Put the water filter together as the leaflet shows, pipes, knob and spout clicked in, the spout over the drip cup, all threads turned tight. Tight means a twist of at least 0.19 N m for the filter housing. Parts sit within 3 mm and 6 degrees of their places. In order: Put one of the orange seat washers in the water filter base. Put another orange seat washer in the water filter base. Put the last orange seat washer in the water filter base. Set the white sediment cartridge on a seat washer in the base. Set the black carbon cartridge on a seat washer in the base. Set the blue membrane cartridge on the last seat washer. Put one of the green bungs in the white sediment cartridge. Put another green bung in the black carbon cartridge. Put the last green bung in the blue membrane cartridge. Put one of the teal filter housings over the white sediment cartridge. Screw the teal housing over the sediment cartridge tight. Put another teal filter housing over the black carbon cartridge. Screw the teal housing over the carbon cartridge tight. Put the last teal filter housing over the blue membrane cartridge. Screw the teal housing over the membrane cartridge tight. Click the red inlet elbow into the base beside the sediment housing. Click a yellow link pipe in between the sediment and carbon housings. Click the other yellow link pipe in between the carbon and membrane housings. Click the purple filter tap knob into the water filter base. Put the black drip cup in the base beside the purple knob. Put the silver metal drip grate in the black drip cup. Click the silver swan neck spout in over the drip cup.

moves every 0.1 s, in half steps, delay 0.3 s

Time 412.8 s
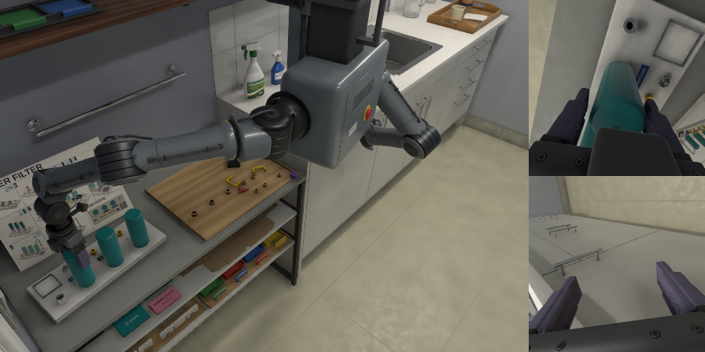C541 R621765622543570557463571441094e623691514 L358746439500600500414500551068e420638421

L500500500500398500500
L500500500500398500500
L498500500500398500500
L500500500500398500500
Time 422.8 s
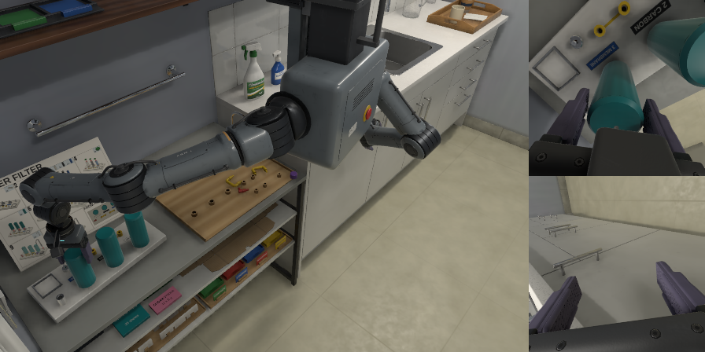C541 R621765622543570557463571441094e623691514 L357746439500600500599500513068e423653417

L500500500502398500500
L500500500500398500500
L500500500500418498500
L500500502500460500500
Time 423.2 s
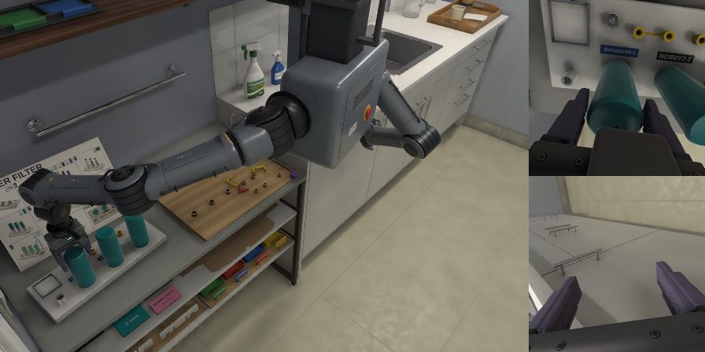C541 R621765622543570557463571441094e622691514 L357746439500600500562500578068e423655417

L500500500500490500500
hold
L500500500500500500497
hold
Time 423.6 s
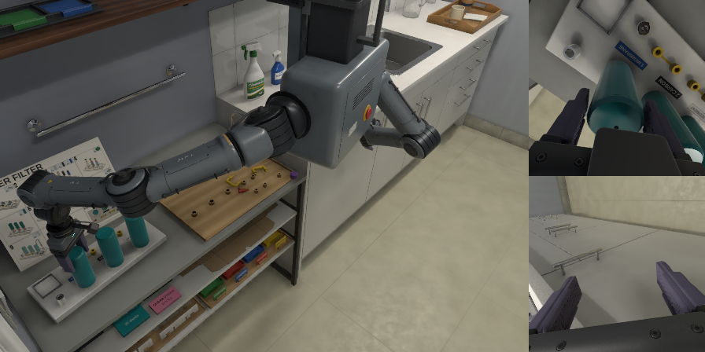C541 R621765622543570557463571441094e622691514 L357746439500600500519500598068e423657418

hold
hold
hold
L500500500500500500497
hold
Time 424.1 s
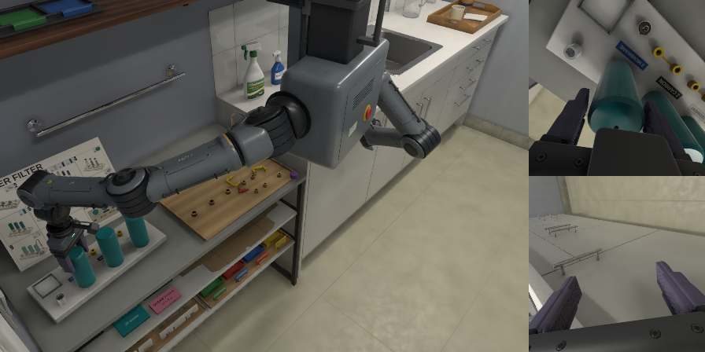C541 R621765622543570557463571441094e622691514 L357746439500600500519500598065e423657417

L500500500500500500497
hold
L500500500500500500497
hold
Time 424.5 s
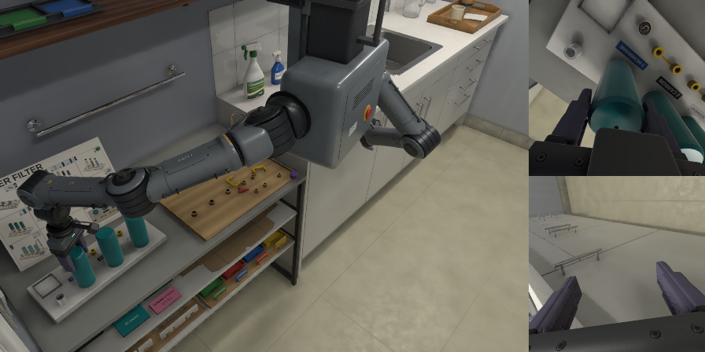C541 R621765622543570557463571441094e622691514 L357746439500600500519500598059e423657417

L500500502500500500497
L500500502500508500500
L500502502500522500500
L502504502500546500500
L502504500500578500497
L502504500500600500500
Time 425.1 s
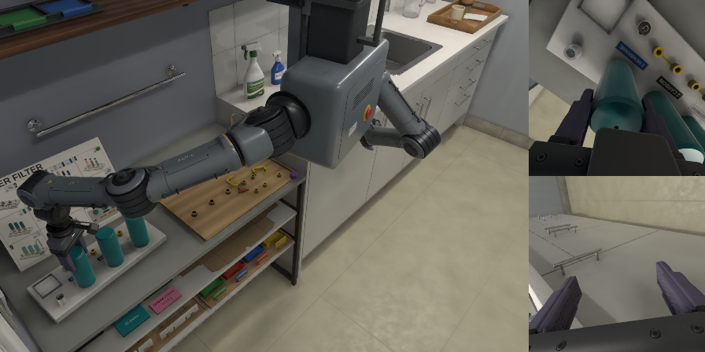C541 R621765622543570557463571441094e622691514 L357746439500600500521500598058e423657418

L502504500500608500500e496484500
L502504500500610500500
L502504500500608500500
L502502500500608500500
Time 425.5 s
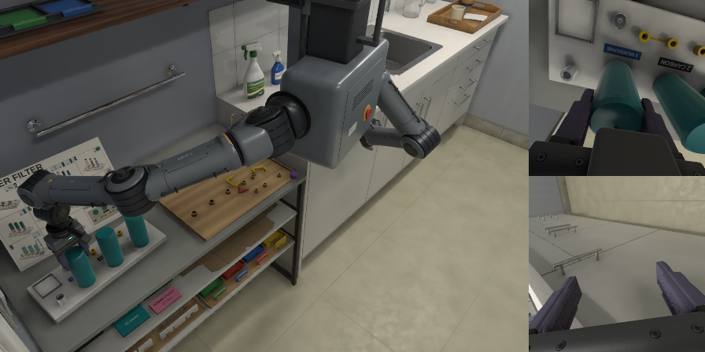C541 R621765622543570557463571441094e622691514 L357746439500600500568500574057e423655417

L502502500500608500500
L502502500500608500500
L502502500500608502500
L502502500500606502500
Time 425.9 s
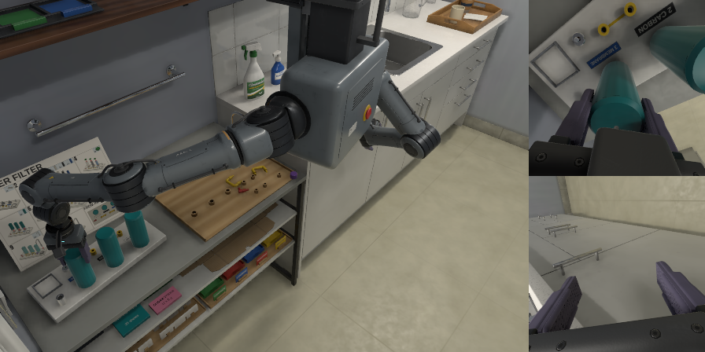C541 R621765622543570557463571441094e622691514 L357747439500600501600500500057e422652418

L502502500500608502500
L502502500500608500500e498482502
L502502500500608500500
L502502500500608502500
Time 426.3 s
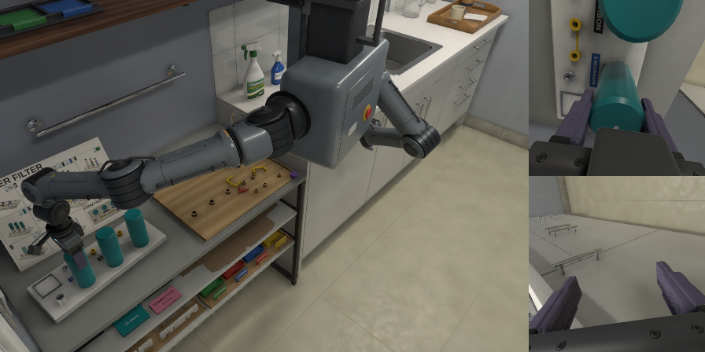C541 R621765622543570557463571441094e622691514 L357747439500600501569500427057e422650418

L502502500500608502500
L502502500500606500500
L502500500500606500500
L502500500500608500500
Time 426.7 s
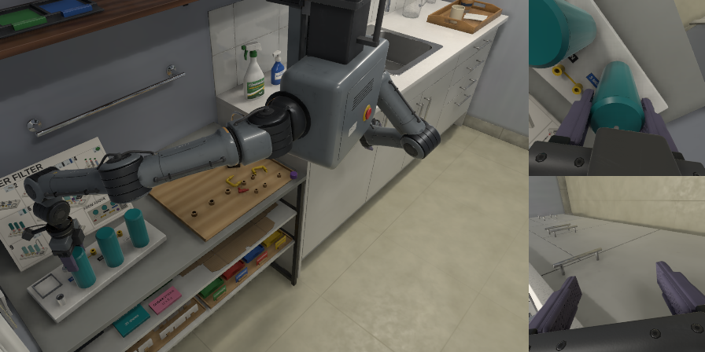C541 R621765622543570557463571441094e622691514 L357747439500600500493500400057e421647418

L502500500500608500500
L502500500500608500500
L502500500500608500500e495478506
L502500500500608500500
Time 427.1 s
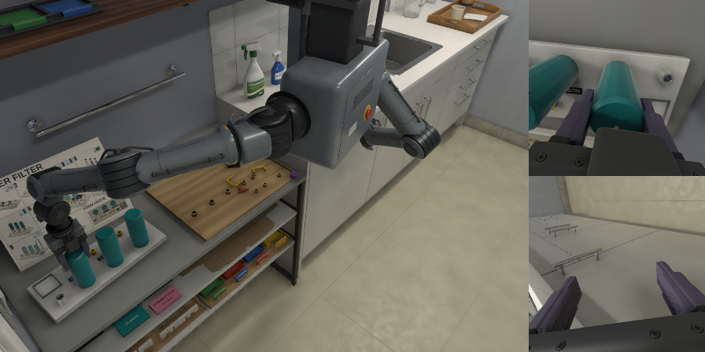C541 R621765622543570557463571441094e622691514 L357747439500600500423500436057e421645419

L502500500500606500500
L502500500500586500500
L502500500500544500500
L502500500500512500500
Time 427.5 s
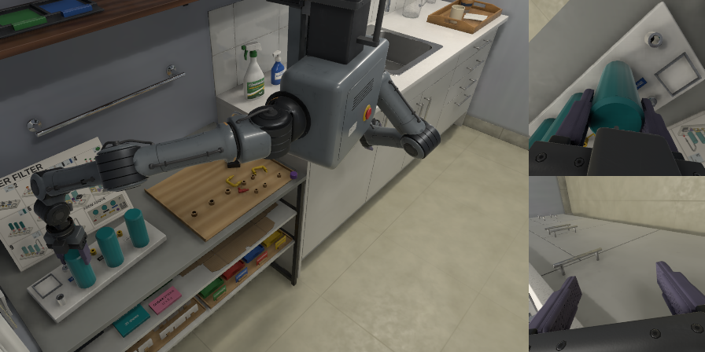C541 R621765622543570557463571441094e622691514 L357747439500600500401500513057e420641421

hold
hold
L502500500500498500511
hold
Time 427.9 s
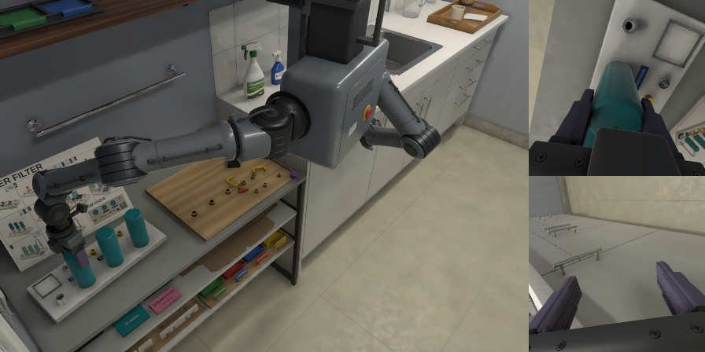C541 R621765622543570557463571441094e622691514 L357747439500600500414500551057e420639421

hold
hold
L500498500
hold
L498500500500478500500
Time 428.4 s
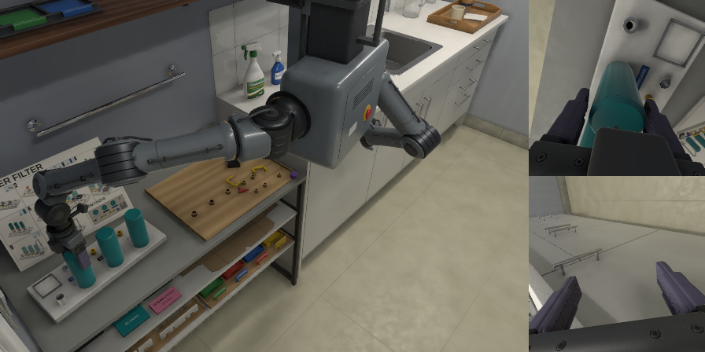C541 R621765622543570557463571441094e622691514 L358747439500600500414500551068e420639421

L500500500500436500500
L500500500500404500500
L500500500500394500500
L500500500500392500500
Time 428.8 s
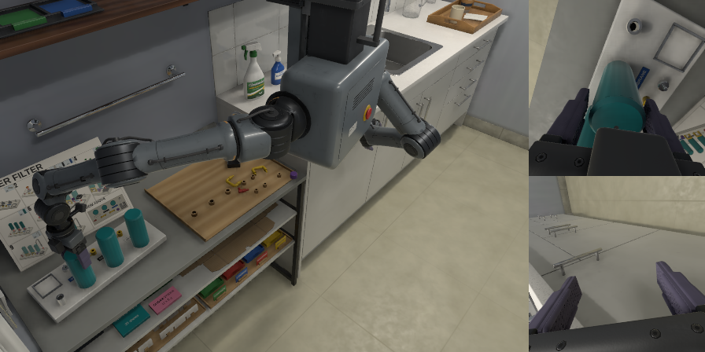C541 R621765622543570557463571441094e622691514 L357747439500600500411500545068e420639421

L500500500500392500500
L500500500500392500500
L500500500500392500500
L500500500500392500500
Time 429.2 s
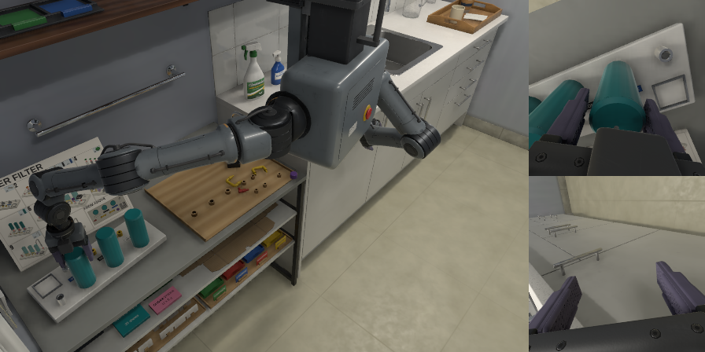C541 R621765622543570557463571441094e622691514 L357747439500600500408500460068e420643419

L500500500500392500500
L500500500500392500500
L500500500500392500500
L500500500500392500500e498506500
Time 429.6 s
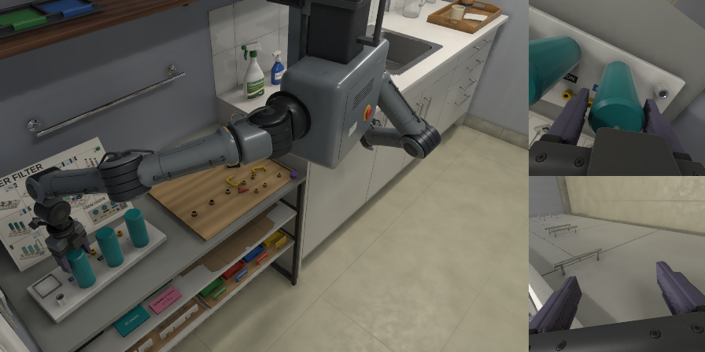C541 R621765622543570557463571441094e622691514 L357747439500600500467500406068e421646418

L500500500500392498500
L500500502500392500500
L500502500500392500500
L500500498500394500500
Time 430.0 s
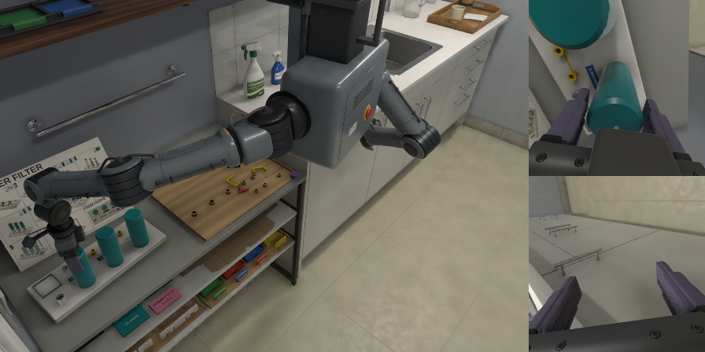C541 R621765622543570557463571441094e622691514 L357747439500600500546500411068e422649418

L500500500500392500500
L500500500500392498500
L500500500500392498500
L500500502500392500500
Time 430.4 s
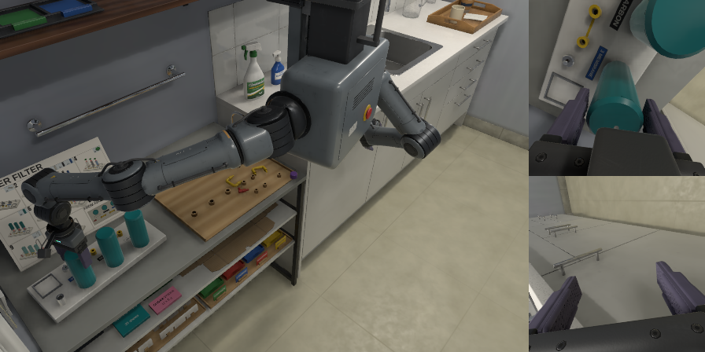C541 R621765622543570557463571441094e622691514 L357747439500600500593500464068e422652417

L500500502500392500500
L500500500500392500500
L500500500500392500500e502504498
L500500500500392500500
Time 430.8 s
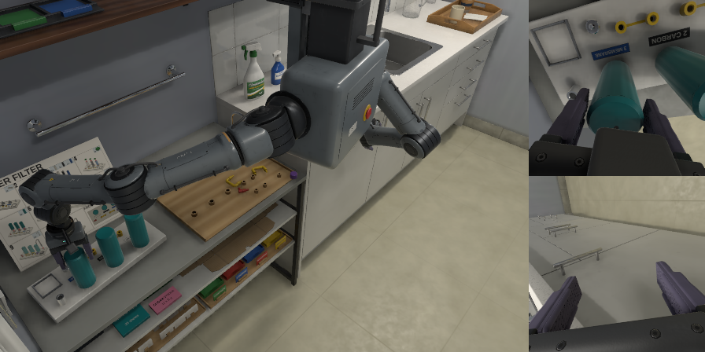C541 R621765622543570557463571441094e622691514 L357747439500600500585500553068e423654418

L500498500500392500500
L500500500500414498500
L500502500500456500500
hold
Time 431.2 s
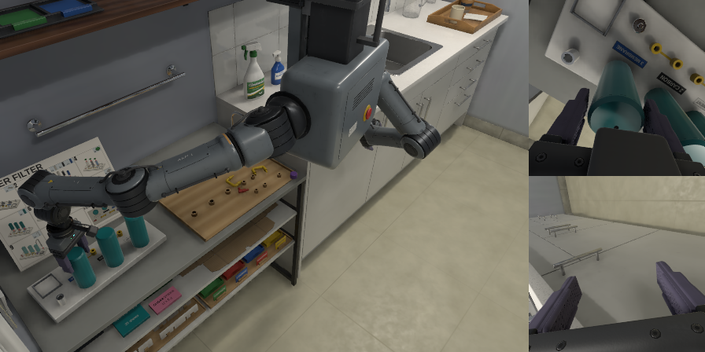C541 R621765622543570557463571441094e622691514 L357747439500600500519500598068e423656417

hold
L500498500500500500497
hold
L500500500
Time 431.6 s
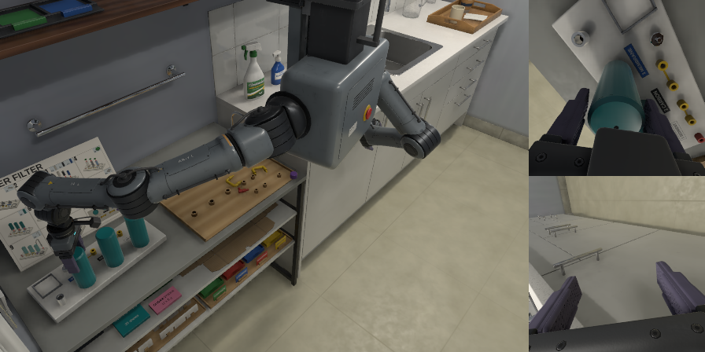C541 R621765622543570557463571441094e622691514 L357747439500600500489500599068e424658418

L500500500500500500497
hold
L500500500500500500497
hold
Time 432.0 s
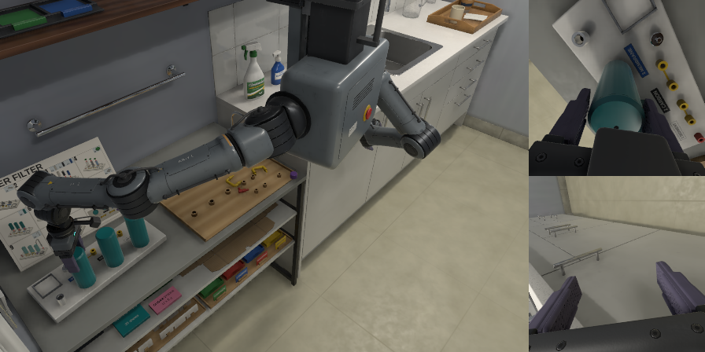C541 R621765622543570557463571441094e622691514 L357747439500600500489500599063e424657417

L500500500500500500497
hold
L500500500500500500497
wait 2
L500502500500508500500
L500504500500522500500
L500504500500546500500
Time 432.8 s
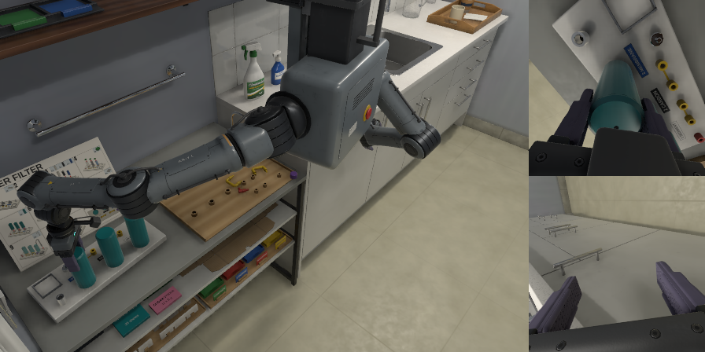C541 R621765622543570557463571441094e622691514 L357747439500600500489500599059e424657418

L500504500500578500500
L502504500500602500500
L502504500500610500500
L502504500500608500500
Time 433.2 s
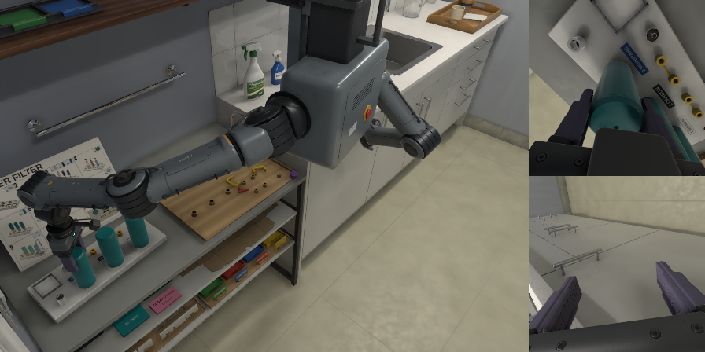C541 R621765622543570557463571441094e622691514 L357747439500600500507500600059e424657417

L502504500500608500500e494486502
L502504502500610500500
L502504502500610500500
L502504502500608500500
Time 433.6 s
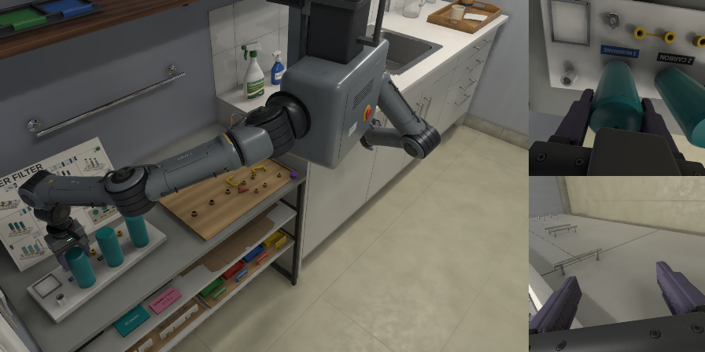C541 R621765622543570557463571441094e622691514 L357747439500600501575500566058e423655417

L502502502498608500500
L502502502498608500500
L502502502500608500500
L502502502500608500497
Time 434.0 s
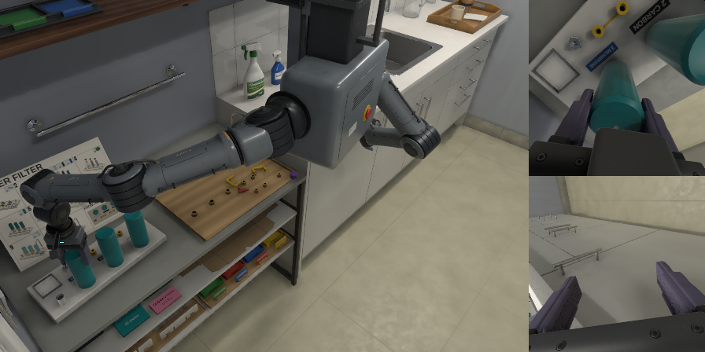C541 R621765622543570557463571440094e622691514 L357747439500600501599500490058e422653418

L502502502500608500500e496482502
L502502502500608500500
L502502502500608500500
L504502502500608500500
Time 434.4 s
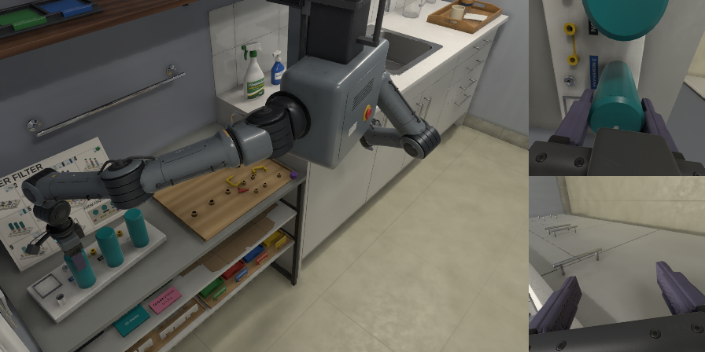C541 R621765622543570557463571441094e622691514 L357747439500600500561500421058e422650418

L504502502500608500500
L504502500500608500500
L504500500500608500500
L504500500500608500500
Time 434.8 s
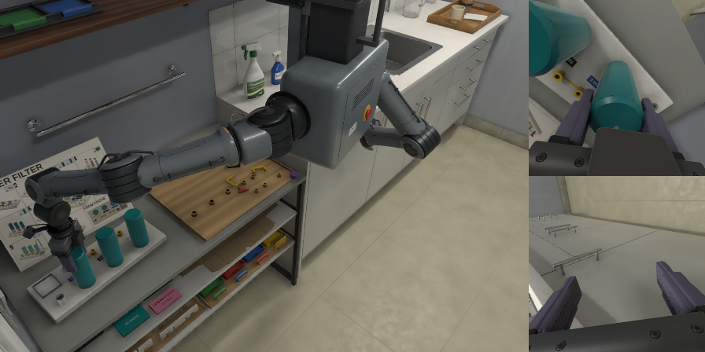C541 R621765622543570557463571441094e622691514 L357747439500600500483500401058e421647419

L502500500500608500500
L502500500500608500500e497480506
L502500500500608500500
L502500500500586500500
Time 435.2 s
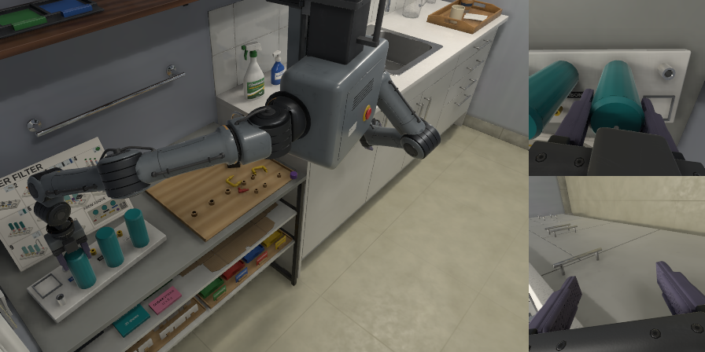C541 R621765622543570557463571441094e623691514 L357747439500600500416500445058e421645419

L502500500500544500500
hold
L502500500500504500500
hold
